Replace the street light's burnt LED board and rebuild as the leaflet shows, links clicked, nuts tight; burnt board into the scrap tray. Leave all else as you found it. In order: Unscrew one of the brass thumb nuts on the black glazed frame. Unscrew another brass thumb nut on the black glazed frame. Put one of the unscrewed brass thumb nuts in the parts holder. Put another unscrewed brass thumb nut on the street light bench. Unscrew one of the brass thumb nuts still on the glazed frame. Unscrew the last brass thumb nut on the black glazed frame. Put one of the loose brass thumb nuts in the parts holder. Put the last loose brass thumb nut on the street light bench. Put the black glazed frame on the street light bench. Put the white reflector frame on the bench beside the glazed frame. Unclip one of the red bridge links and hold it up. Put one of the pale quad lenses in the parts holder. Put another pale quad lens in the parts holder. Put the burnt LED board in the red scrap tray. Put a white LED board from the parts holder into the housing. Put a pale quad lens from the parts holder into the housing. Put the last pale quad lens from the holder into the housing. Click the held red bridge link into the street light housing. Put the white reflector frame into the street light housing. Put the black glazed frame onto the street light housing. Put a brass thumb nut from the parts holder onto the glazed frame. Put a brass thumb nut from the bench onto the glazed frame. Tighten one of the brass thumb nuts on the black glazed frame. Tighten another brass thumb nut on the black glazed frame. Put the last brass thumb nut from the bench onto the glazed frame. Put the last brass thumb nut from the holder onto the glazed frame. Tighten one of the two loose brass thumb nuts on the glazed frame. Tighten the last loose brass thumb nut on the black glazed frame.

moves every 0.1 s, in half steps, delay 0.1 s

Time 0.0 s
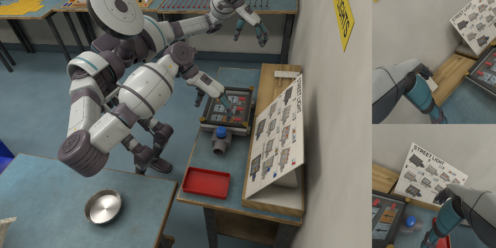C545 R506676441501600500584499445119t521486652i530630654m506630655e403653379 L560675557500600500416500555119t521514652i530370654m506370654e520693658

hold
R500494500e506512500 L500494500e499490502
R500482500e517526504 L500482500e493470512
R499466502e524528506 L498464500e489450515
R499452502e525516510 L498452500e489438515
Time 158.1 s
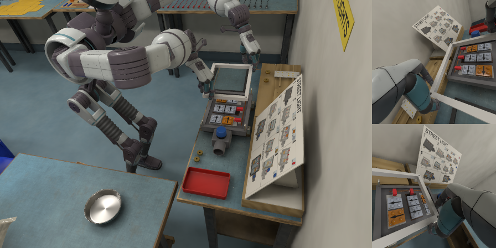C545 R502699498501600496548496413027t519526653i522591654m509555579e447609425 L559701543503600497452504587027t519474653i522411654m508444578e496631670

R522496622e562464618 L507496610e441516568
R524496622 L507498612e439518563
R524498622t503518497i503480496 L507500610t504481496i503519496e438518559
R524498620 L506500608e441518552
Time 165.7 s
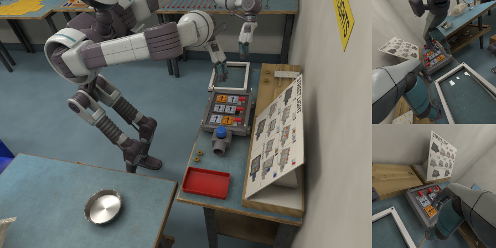C545 R521700529501600497521497402062t522513653i533596655m509595654e468611461 L556703568500600498525502597031t524478636i524406637m508446593e492635675

R530500437500518500500t500510500i500494500m500494500 Lt501500499
R530500437500518500500t500510500i500494500m500495500
R530500439500516500500t500510500i500496500m500497500 Lt500500499
R530500439500516500500t500501500m500498500 Lt499500500
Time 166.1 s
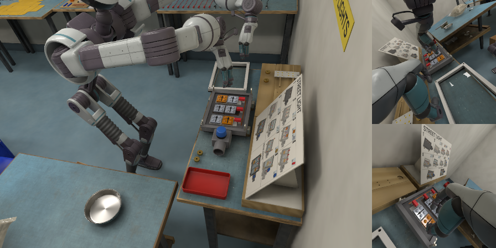C545 R527700515500600498508498400040t522525653i533586655m509585654e466612454 L556704568500600497526503597030t525477633i524407635m508446593e492636675

R530500439500518498500t500507499i500494499m500494499
R530502439500518498500t500501500i500499500m500499500
R530504439498518500500i500499500
R528506439498520500500t500508498i500498499m500498499
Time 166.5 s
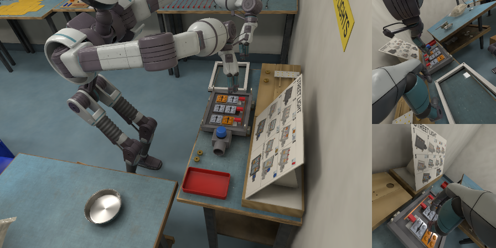C545 R533700502500600498495498400028t522532653i533580654m509580654e464614449 L556704568500600497526503597030t524476633i524407635m508446593e492636675

R527510444500520500500t500502500i500501500m500501500
R522518455500516500500
R515526469500514498500
R510532481500514498500
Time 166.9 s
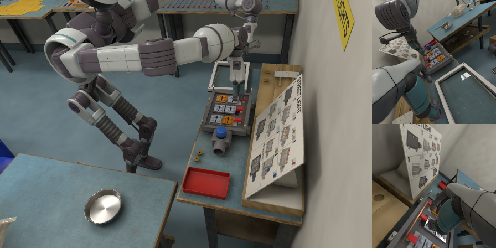C545 R538703490499600498482498402026t522535653i533581654m509581654e463618446 L556704568500600497526503597030t524476633i524407635m508446593e492636675

R507536486500514498500
R504532491500510500500
R503526495
R500522498
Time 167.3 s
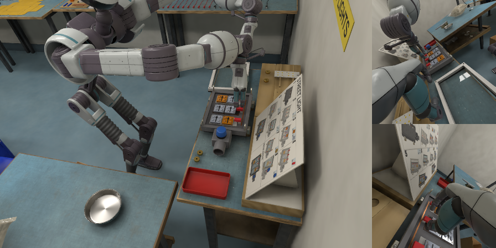C545 R540710487499600499473498404028t522533653i533582655m509582654e465623446 L556704568500600497526503597030t524476633i524407635m508446593e492636675

R500518500
R500510500
R500504502
hold
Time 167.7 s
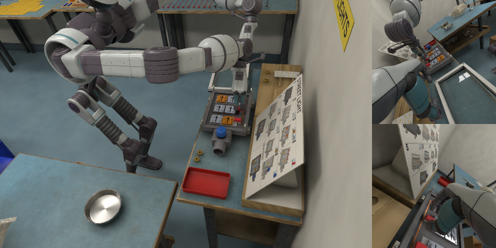C545 R540713487499600498472498404028t522533653i533582655m509582654e465625447 L556704568500600497526503597030t524476633i524407635m508446593e492636675

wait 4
R500498500
hold
hold
hold
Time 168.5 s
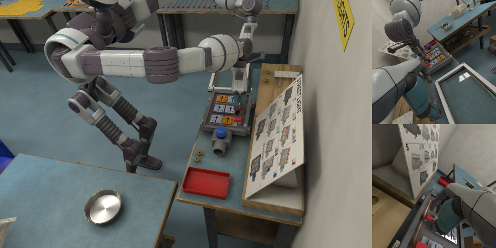C545 R540713487499600498473498404028t522533653i533582655m509582654e465625447 L556704568500600497526503597030t524476633i524407635m508446593e492636675

R500514500
R498528500
R498534500e506512507
R500526500
R500514500
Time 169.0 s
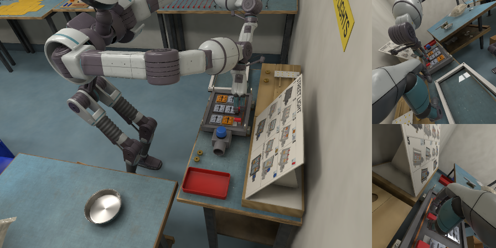C545 R540718487499600499473498404028t522533653i533582655m509582654e466627447 L556704568500600497526503597030t524476633i524407635m508446593e492636675

hold
hold
hold
Rt500503500i500496500m500497500
Rt500505500i500495500m500496500
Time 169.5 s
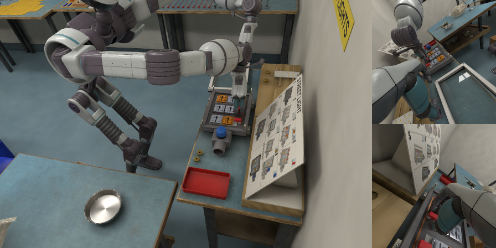C545 R540720487499600498473498404028t522533653i533582655m509582654e466628447 L556704568500600497526503597030t524476633i524407635m508446593e492636675

Ri500495500m500496500
Rt500504500i500495500m500496500
Rt500504500i500495500m500496500
Rt500504500i500495500m500496500
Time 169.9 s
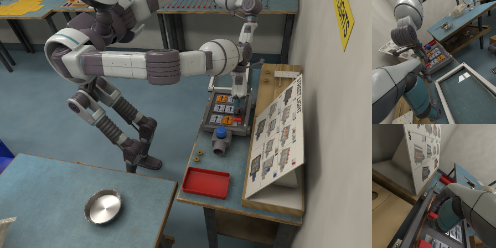C545 R540720487499600498473498404020t522538653i533577655m509578654e466628447 L556704568500600497526503597030t524476633i524407635m508446593e492636675

Rt500504500i500499500m500496500
Rt499504500m500496500
Rt499500500i500498499m501500500
Rt501509497i499492498m500496498
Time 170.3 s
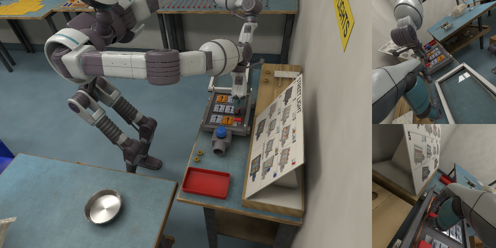C545 R540719487499600498472498404012t522542653i534574655m509574655e466628447 L556704568500600497526503597030t524476633i524407635m508446593e492636675

Rt502519493i498487496m499491496
Rt503527490i497484495m499487494
hold
Rt503526490
Ri498485494
hold
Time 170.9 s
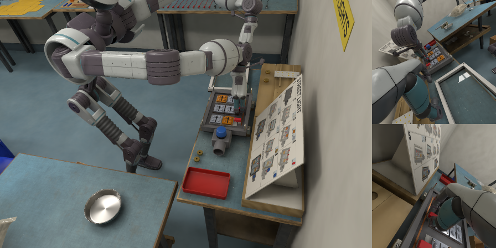C545 R540720487499600498472498404008t522544653i533572655m509573654e466628447 L556704568500600497526503597030t524476633i524407635m508446593e492636675

hold
R500490500
R500482500
R500476502
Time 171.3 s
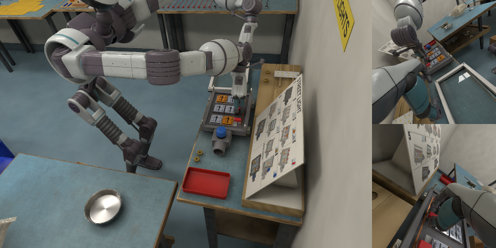C545 R540719487499600498473498404008t522544653i534572655m510573654e466627447 L556704568500600497526503597030t524476633i524407635m508446593e492636675

R500476500
R502468500500494500500
R500458498500486500500 L497500497
R496434493500474500500 L488494478
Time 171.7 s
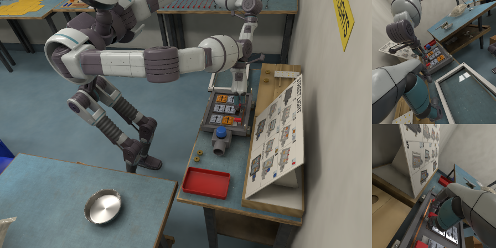C545 R540714487499600498474498403008t522544653i534572655m510573654e465624447 L556704568500600497526503597030t524476633i524407635m508446593e492636675

R489418480500462500500 L476490454
R474430445502452500500 L460492423
R459460409502448500500 L447498402502500500500e527488467
R449486387502450500500 L441500387e533482457
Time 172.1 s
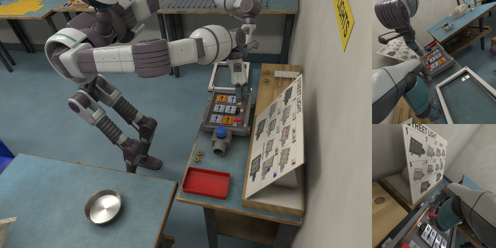C545 R538699482500600498500498400008t522544653i534571655m510573654e457613437 L551702559500600497526503597030t524477633i524407635m508446593e495636673

R448496383502452500500 L442498383e538480447
R447502385502454501500 L440502385e540484438
R448500389502454501500 L440500385500500500500e541484434
R448498389502454500500 L439498385e541482426
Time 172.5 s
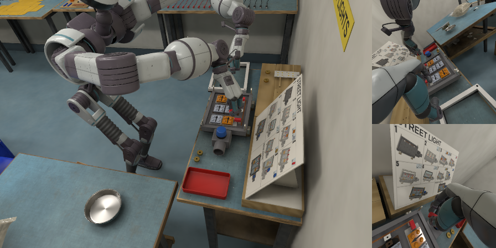C545 R528697461501600499531499405008t522544653i534571655m510573654e434608413 L540703538500600498526502597030t524477633i524407635m508446593e502632661

R447502387502452500500t505526490m498488494 L438500384e540478420
R447502385502452500500e354518417 L438498384e536478413
R450508389502452500500e355526429 L441502387e538482412
R459540409502448500500e377540444 L448524398500502498500e534492411
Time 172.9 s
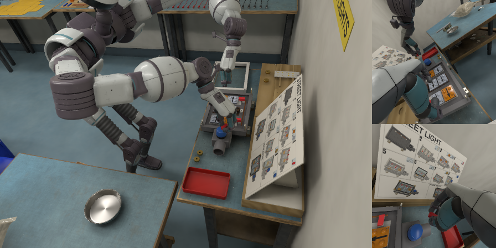C545 R517697439500600499562499421008t522544653i534572655m509573654e405610394 L527702514500600499526501597030t524477633i524407635m508446593e511627644

R469578434502446500500 L456552414e529504419
R485594463502452500500e452534479 L475574449e519520444
R497592486502462500500e478550485 L493582481e511532477
R502572501502476500500e488558486 L500572502
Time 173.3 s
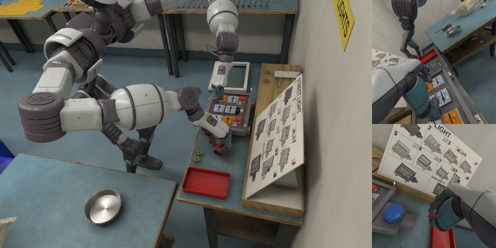C545 R508710421500600499588500453008t522544653i534572655m508573654e386618386 L515711493500600499527500596030t524477633i524407635m508446593e517627627

R500552502502488500500e493558489 L503548505
R500526500e497532495 L500524502
Re500516498 L500506500
hold
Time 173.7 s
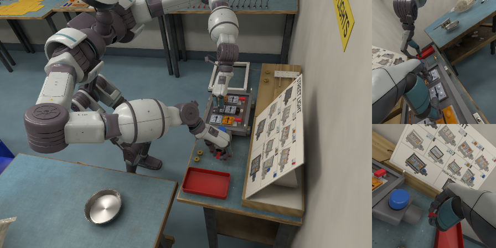C545 R509721421500600500593500464008t522544653i534572655m508573654e385628384 L515722493500600499527501596030t524477633i524407635m508446593e518632625

hold
hold
hold
L500510500
